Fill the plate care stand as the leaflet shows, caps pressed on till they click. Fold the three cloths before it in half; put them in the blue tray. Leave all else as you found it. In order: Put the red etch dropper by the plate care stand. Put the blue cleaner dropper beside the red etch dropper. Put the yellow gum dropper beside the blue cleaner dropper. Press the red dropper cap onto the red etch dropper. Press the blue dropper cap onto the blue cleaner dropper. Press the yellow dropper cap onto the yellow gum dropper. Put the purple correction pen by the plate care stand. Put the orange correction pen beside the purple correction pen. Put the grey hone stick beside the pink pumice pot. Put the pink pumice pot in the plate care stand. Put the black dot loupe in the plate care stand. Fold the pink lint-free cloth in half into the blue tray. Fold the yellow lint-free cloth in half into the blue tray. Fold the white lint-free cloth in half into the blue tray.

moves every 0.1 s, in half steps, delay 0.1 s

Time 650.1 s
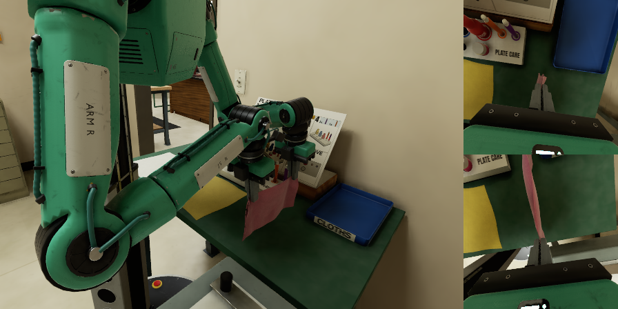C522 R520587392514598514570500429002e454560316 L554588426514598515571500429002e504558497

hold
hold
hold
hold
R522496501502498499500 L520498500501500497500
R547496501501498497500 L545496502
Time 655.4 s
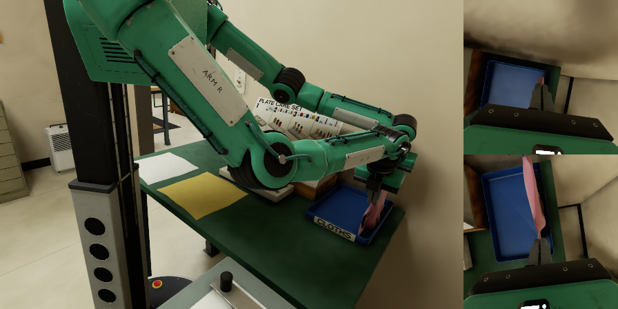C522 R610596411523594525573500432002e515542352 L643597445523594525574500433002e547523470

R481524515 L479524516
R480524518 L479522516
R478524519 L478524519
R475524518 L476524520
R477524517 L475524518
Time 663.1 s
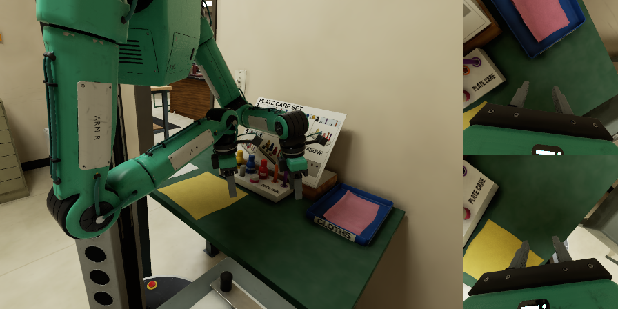C522 R505595417520598502509500400050e438567347 L553596420521598502509500400050e503553502

B484492558
B482491565
B479490572
B478489575
B478489577
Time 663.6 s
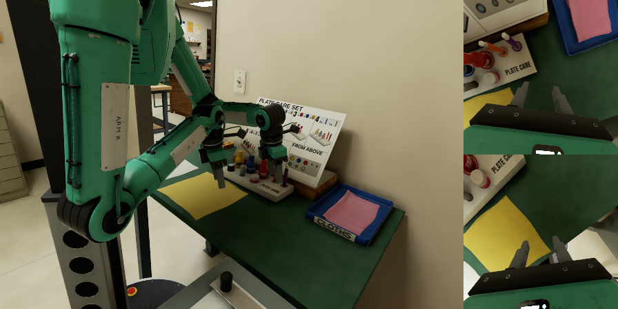C522 R495595428519598506531500405050e444567345 L541596442520598506531500405050e477553510

B478488579
B478488578
B479489576
B480490572
B481490567
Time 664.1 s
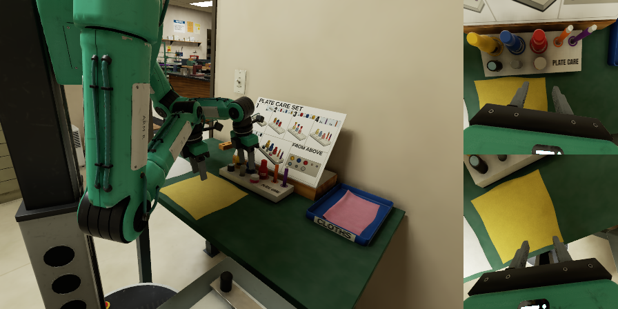C522 R477595438517598511557500418050e453567344 L518596465517598512557500418050e436553512

B482491562
B485493553
B487494545
B489495536
B493496525
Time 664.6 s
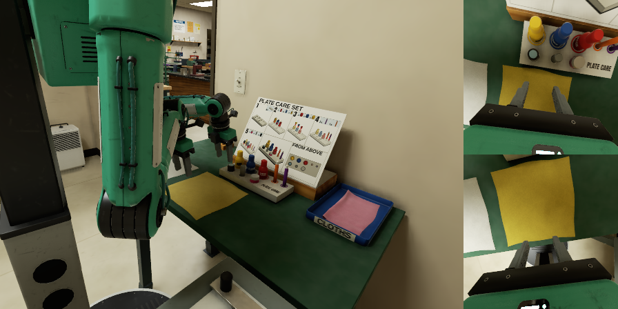C522 R463595443514598515574500432050e461567345 L497596477514598515574500432050e404553504

B496498514
hold
hold
hold
hold
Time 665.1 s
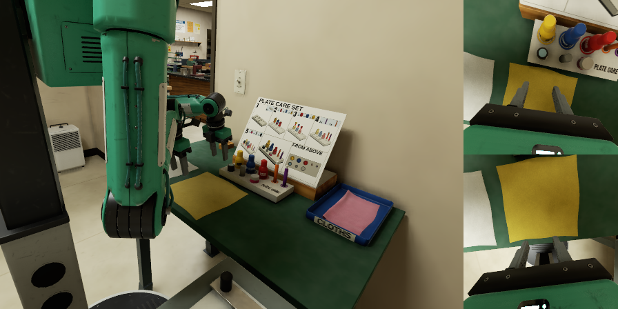C522 R462595443513598515575500434050e461567345 L494596478514598516575500434050e400553502

hold
R499514498500502500500 L501514497500502500500
R502532499 L503532497
R503546501500504500500 L505546496500504500500
R503554501502504499500 L508552494500506500500
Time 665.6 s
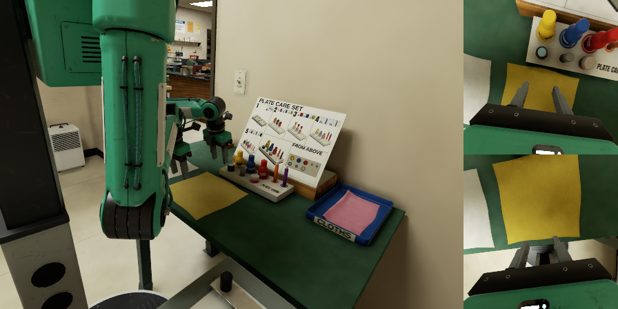C522 R462602443514598515574500433050e461567344 L495603478514598515574500433050e400554501

R503560501502506499500 L508558494500506500500
R503562501502506499500 L506560495500504500500
R503556501502504499500 L505556498500504500500
R502546499 L505548498e506502493
R501538497500502500500 L503538497
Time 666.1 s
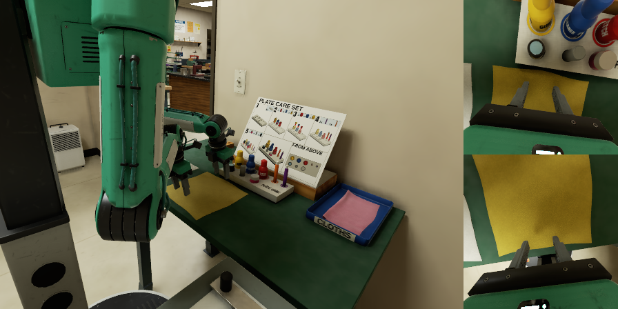C522 R463617444515598515571500430050e460567343 L497618477514598515571500430050e402556497

R499530498 L499528498
R497522499 L497522499
R497516499 L497516499
R499510498 L499510498
R499506498 L499504498
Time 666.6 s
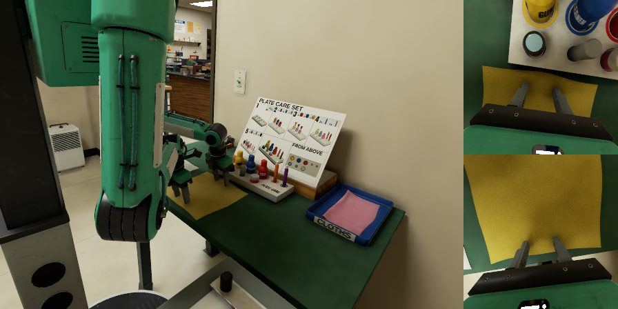C522 R463623444515598515571500430050e460567343 L497624477514598515571500430050e402556496

L499502498
R499504498e510500502 L500502500
hold
hold
hold
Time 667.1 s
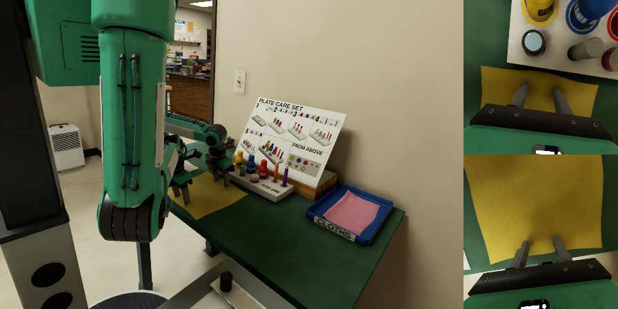C522 R463623444515598515571500429050e461567343 L497625477514598515571500430050e402556496

R499506498 L500502500
R499508498500500500490 L500502500502502499490
R499508498500500500490 L500502500502502499490
R499508498500500500490 L498504501500500500494
L498504501500500500504
hold
R499508498497500499503
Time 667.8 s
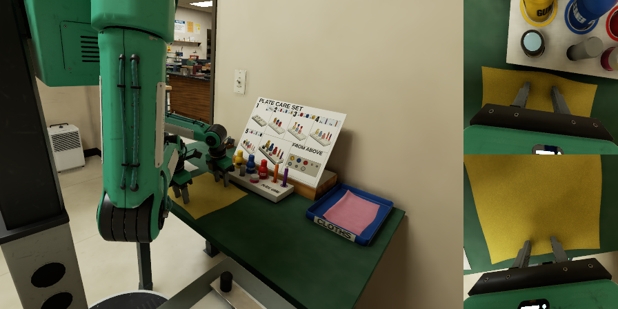C522 R463623444515598515571501429041e461567343 L498625476515598515571500429044e402556496

R499508498498500501496 L498504501500500500490
R499508498500500500500 L498504501500500500490
hold
L497504499500500500503
R501508497500500500492 L497504499500500500497
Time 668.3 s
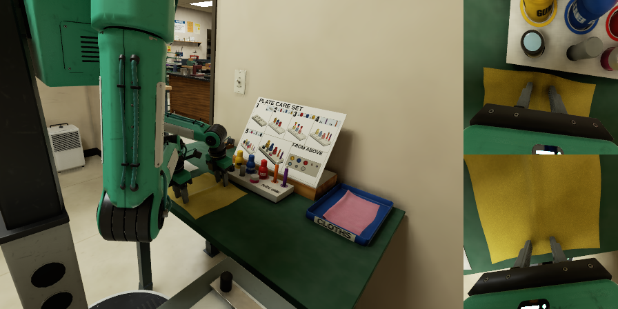C522 R463623444515598515571500429038e461567343 L498625477515598515571500429034e402556496

hold
hold
hold
R501508497499500498493 L497504499500500500491
hold
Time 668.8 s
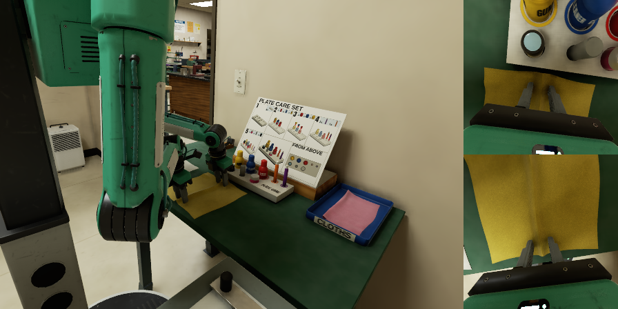C522 R463623444515598515571500429024e461567343 L498625477515598515571500429023e402556496

R501508497500500500493 L497504499500500500495
hold
R501508497500498500493 L497504499501500502493
hold
hold
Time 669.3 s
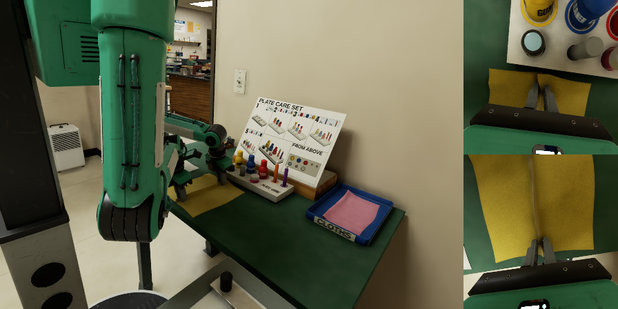C522 R463623444514598516571501430012e461567343 L497625477515598515571500429012e402556496

R501508497497500499495 L497504499500500500495
hold
R499508498500500500503 L498504501500500500503
R501508497500500500495 L498504501500500500495
hold
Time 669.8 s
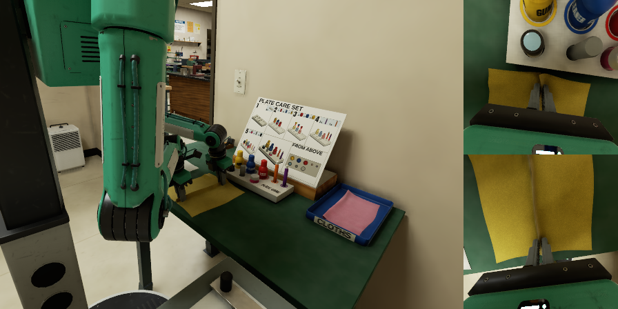C522 R463624444514598515571500430007e461567343 L498625476515598515571500429006e402556496

hold
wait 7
R501496497 L496492502
R501482497 L496478500
R499466498 L499464498
R497458497 L499456498
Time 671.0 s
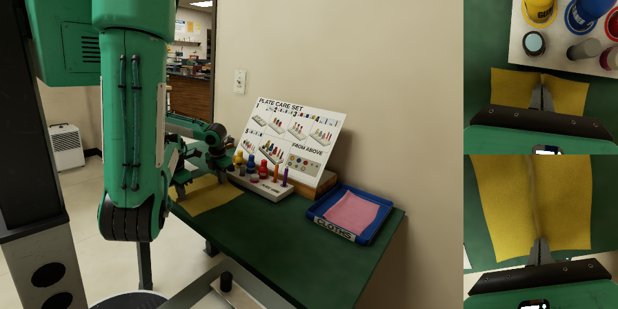C522 R463621444514598515571500430002e461567343 L497622477515598515571500429002e401556497

R497456497 L497456497
R497456499 L497456497e504492514
R497456499 L497456497e505492515
R497456499 L496456495
R496452495 L496452495
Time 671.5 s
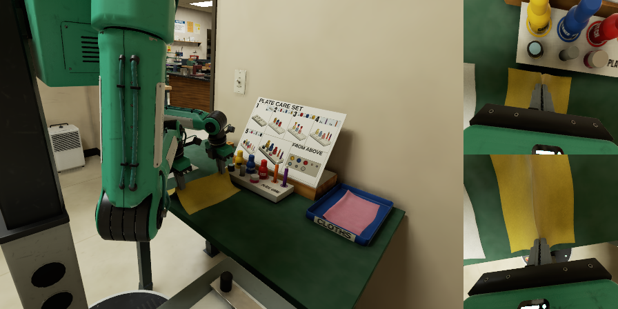C522 R462610444514598515571500430002e460567343 L497611476515598515571500429002e401555499

R493446494 L495446494
R490444493 L492444493
R490446492 L491446491
R491446491e500500509 L491446491
R492446493e501502513 L491448491
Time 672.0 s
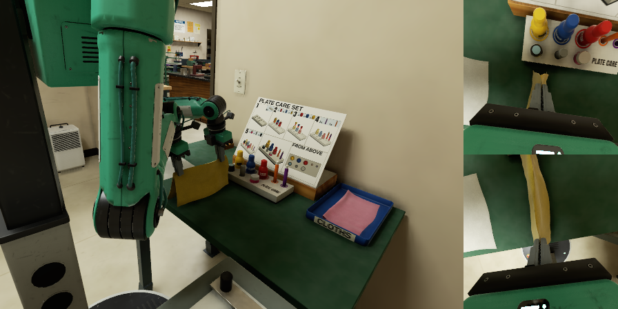C522 R461595442514598515571500430002e458567345 L495596475515598515571500429002e402553502

R492448493 L492450493
R492454493 L492454493
R493462494 L492462493e510492508
R496474495 L495472494
R497486497 L497484497
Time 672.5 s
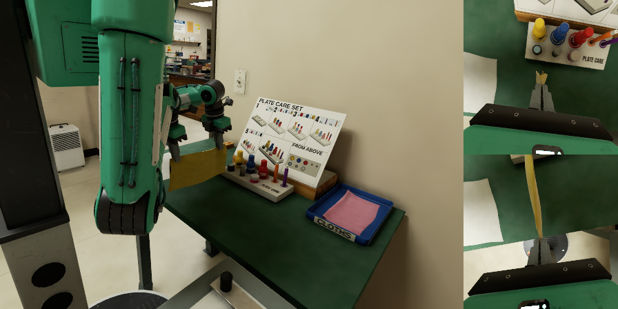C522 R459583440514598515571500430002e457567348 L494584473515598515571500429002e404552503

hold
R499498498
hold
hold
hold
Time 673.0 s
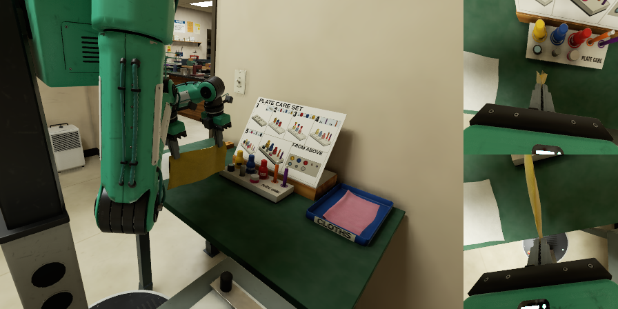C522 R459581440514598515571500430002e457567348 L493582473515598515571500429002e404552504

hold
hold
hold
hold
hold
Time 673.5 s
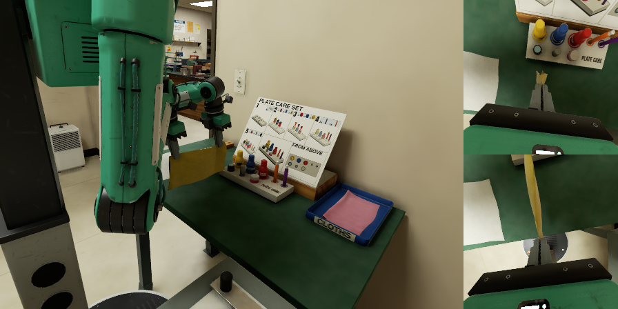C522 R459581440514598515571500430002e457567348 L493582473515598515571500429002e404552504

hold
hold
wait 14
B500500499
B502501492
B505502482
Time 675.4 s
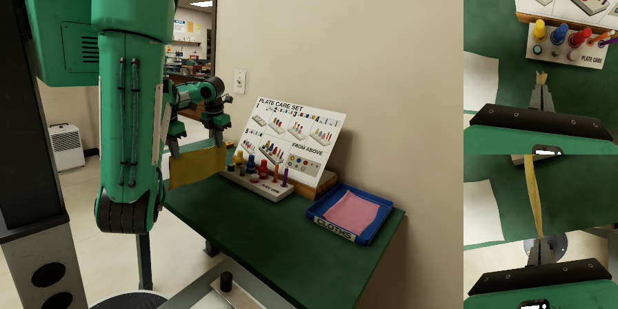C522 R459581440514598515571500429002e456567348 L494582473515598515571500429002e405552504

B509504471
B511505461
B514506451
B517506443
B519507436
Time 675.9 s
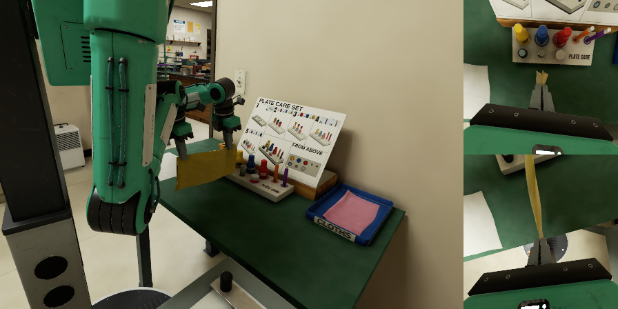C522 R467581439516598513562500422002e453567348 L505583467517598513562500421002e420552508

B520508431
B521508426
B522508423
B523509422
B523509422
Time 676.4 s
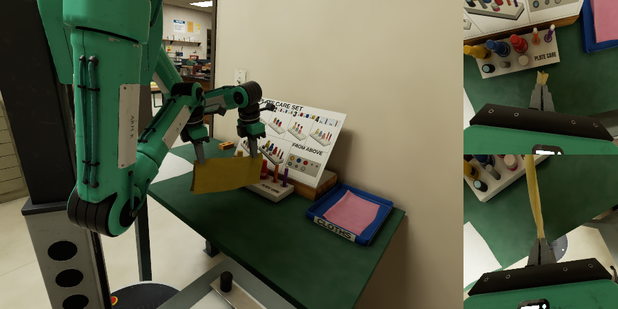C522 R484581431519598507536500407002e444567349 L529582447520598508536500407002e464552511

B522508423
B521508428
B520508432
B518507438
B515506446
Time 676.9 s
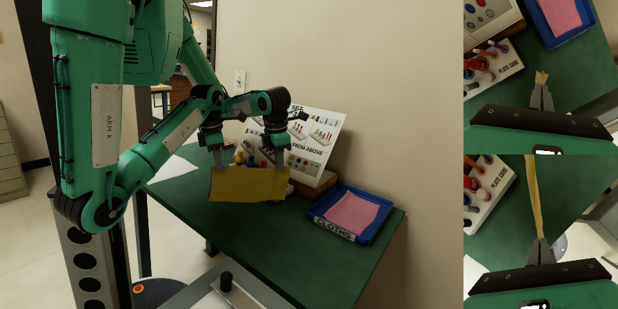C522 R498581420520598502509500400002e437567351 L546582423521598502509500400002e500552503

B513505454
B510504463
B508503473
B505502484
hold
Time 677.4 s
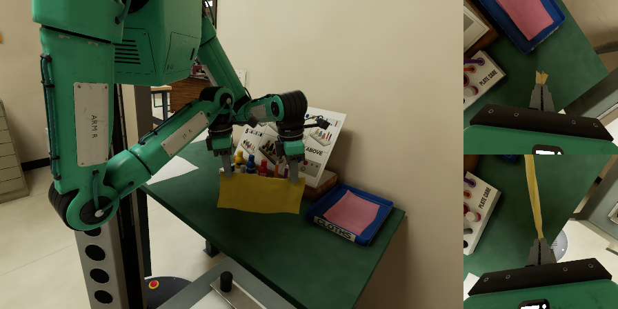C522 R504581413520598499495500400002e433567353 L551582408521598499494500400002e515552496

hold
hold
hold
hold
hold
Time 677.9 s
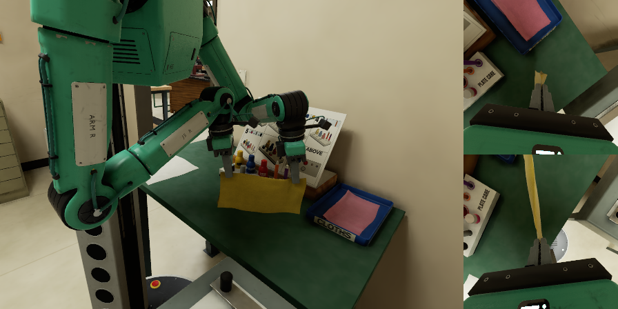C522 R504581412521598499494500400002e434567353 L551582408521598499494500400002e515552496

hold
hold
hold
hold
hold
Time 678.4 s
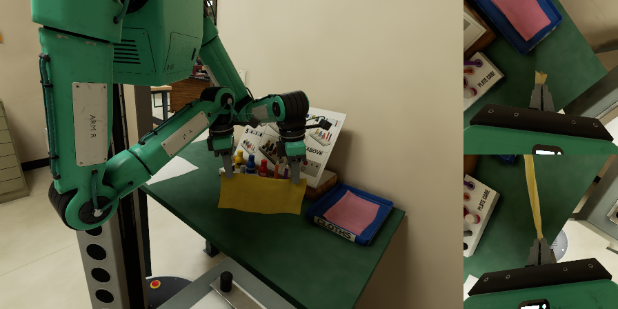C522 R504581413520598499494500400002e434567353 L551582408521598499494500400002e515552496

hold
hold
hold
hold
hold
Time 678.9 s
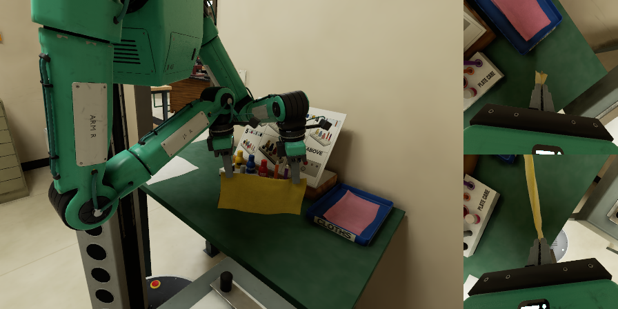C522 R504581413520598499494500400002e434567353 L551582408521598499494500400002e515552496

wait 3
R514498492500496500500 L513498501500494500500
R529498482499490498500 L529498502500488500500
R544500476501484497500 L545500504499484498500
R555500471501480497500 L555500506501480497500
R563500470501476497500 L561498508501476497500
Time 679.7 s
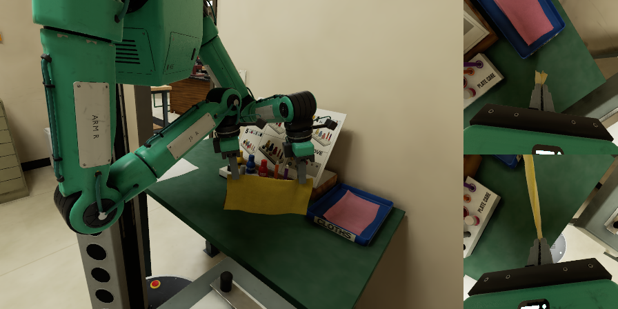C522 R512581409522598501504500400002e441568349 L559583409521598501504500400002e517551493

R568500470501474497500 L562498512500474496500
R571498468501472497500 L565498517500472496500
R572498470501472497500 L563500518500472496500
R574500474500472496500 L559500520500472496500e519486489
R573500478500472496500 L558500522500472496500
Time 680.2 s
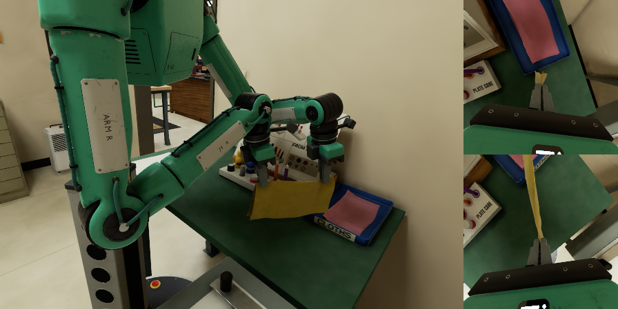C522 R529582401522597506526500404002e454567341 L575583413523597507526500404002e520549490

R574500480503472497500 L559498524501472497500
R575500482503472497500 L555500526501472497500
R574500484501474497500 L553500526501474497500
R574500489501476497500 L553500526501474497500
R576500492503476497500 L554500528501474497500
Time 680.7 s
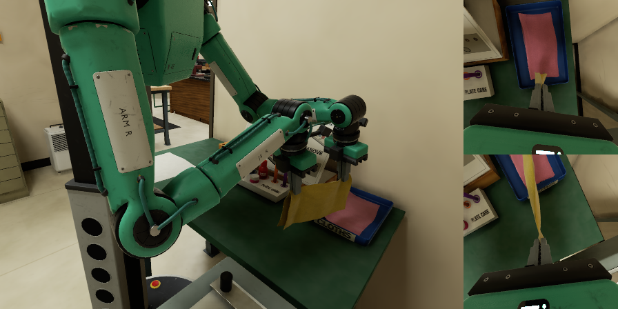C522 R553583396522597514553500415002e474562334 L593584420522597514553500415002e526545485

R573502496503476497500 L552502529502478495500
R572502500503478497500 L552502529502480495500
R574500504501480497500 L552502529501480497500
R573500507501484497500 L554500528501482497500e529474487
R571502512503486497500 L555500530503486497500
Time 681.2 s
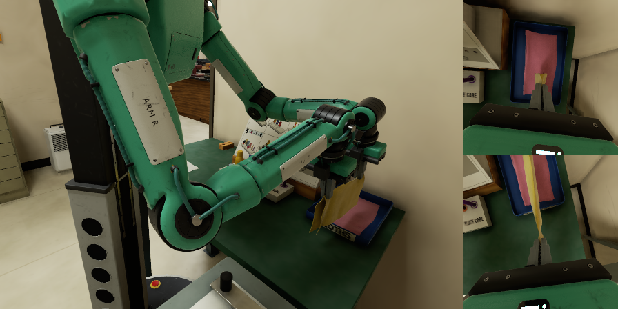C522 R571584396521596520568500427002e487557333 L607585427521596519568500426002e530542483

R567502518503490497500 L555500530503490497500
R564502520501494497500 L556502527501494497500
R561502523501496497500 L559502528501496497500
R561502528503500497500 L561502529
R557502529 L559502528503500497500
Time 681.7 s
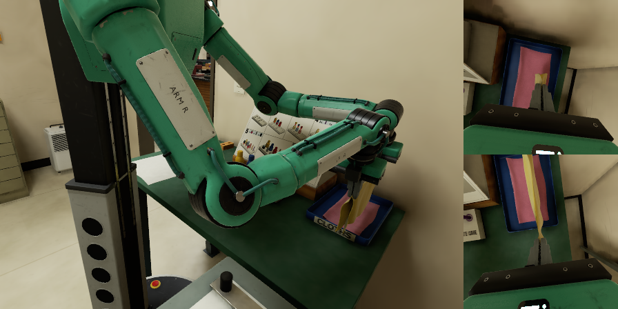C522 R591585400520595523574500433002e501551340 L623586435521595523574500433002e537534479

R552504527501500497500 L552502529
R546502525501500497500 L545500528
R539502524501500497500 L539500524501500497500
R531502521501500497500 L533500520
R525502517 L528500518
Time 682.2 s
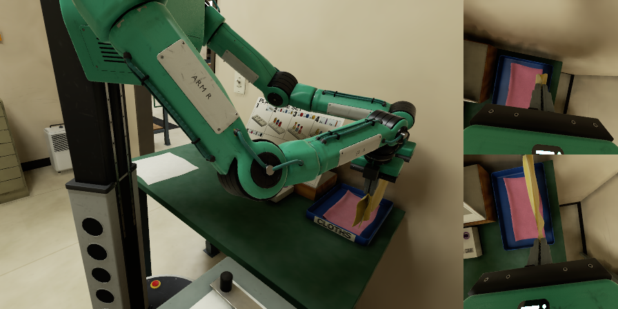C522 R606586408522594525574501433002e512544349 L638588442522594524574500433002e544525475

R519500513 L520498515501500497500
R513498510 L511498510
R504498505 L505496506
hold
hold
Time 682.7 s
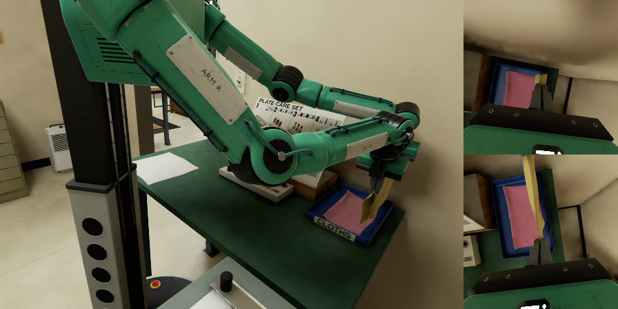C522 R611587412523594525574500433002e516541354 L644588446523594525574500433002e547521472

hold
hold
hold
R497498499
hold
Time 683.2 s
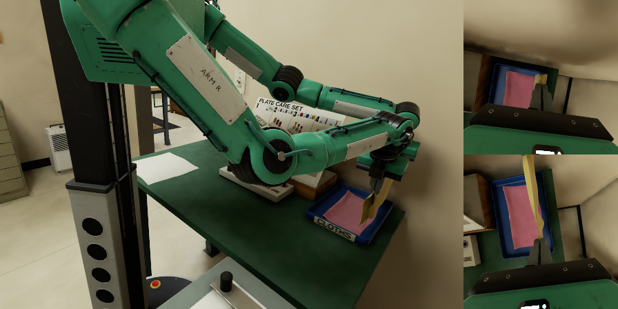C522 R611587412523594525574500433002e516541354 L644588446523594525574500433002e547521472

hold
hold
hold
R500504496 L498504496
R501510493 L501510493
R502514490502500499500 L500514491
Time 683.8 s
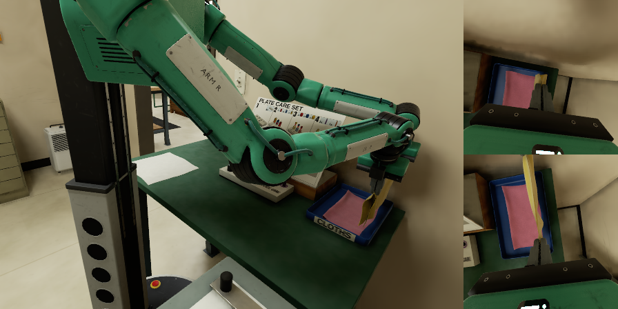C522 R611588411523594525574500433002e516541354 L644589445523594525574500433002e547521471

R500518489 L501518493
R497522493 L496520495
R493522499 L492520501
R488522508 L486522508
R485522511 L483520512
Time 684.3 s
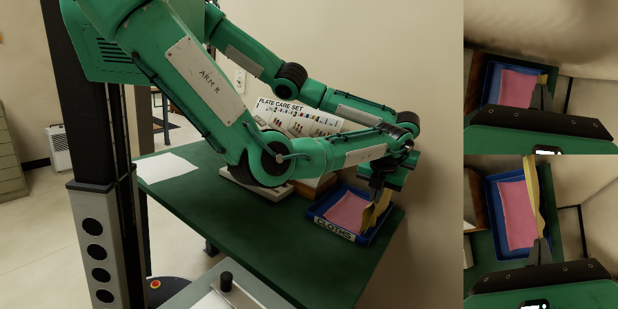C522 R611595410523594526574501433002e515542354 L644596444523594525574500433002e547519466

R483524512 L481522515
R482524513 L481522515
R480524513 L480524518
R479524516 L478522519
R477524517 L476524520
